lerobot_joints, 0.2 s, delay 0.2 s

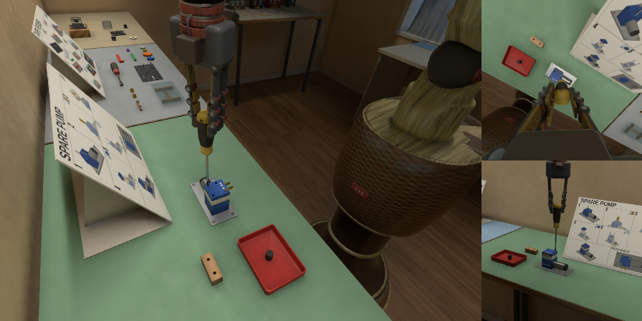R joints 13 18 23 76 -2 63 -43, 651 -150 261, -1 -3 -100, 52 -86 1, 31. Torso joints 257. Camera 835 240 533, -44 -62 -66, -85 53 6
{"j1.pos": 13.0, "j2.pos": 18.3, "j3.pos": 22.7, "j4.pos": 76.0, "j5.pos": -1.8, "j6.pos": 63.3, "j7.pos": -43.2, "grip.pos": 23, "t1.pos": 257.0}

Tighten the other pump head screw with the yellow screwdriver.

{"j1.pos": 13.4, "j2.pos": 19.0, "j3.pos": 22.7, "j4.pos": 75.4, "j5.pos": -0.7, "j6.pos": 64.2, "j7.pos": 8.6, "grip.pos": 1, "t1.pos": 256.9}
